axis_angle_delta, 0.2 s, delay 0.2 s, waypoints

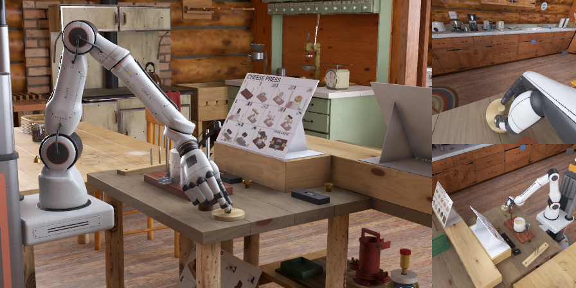R 395 -416 38, 41 -37 -83, -67 -74 0, 17, tips 22 39 177, 22 93 178, 9 62 105, -14 57 94, -30 56 84. Base. Camera -737 -1873 567, 59 79 -18, 80 -60 0

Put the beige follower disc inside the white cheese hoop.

position: 0.0 -0.1 -0.1; rotation: -0.80 0.60 -0.01 0.5; gripper: 0.9; thumb: 0.0 0.9 -0.1; index: 0.1 -0.9 -0.2; middle: -0.1 0.0 -0.2; ring: -0.1 0.0 -0.2; little: 0.0 0.0 -0.1
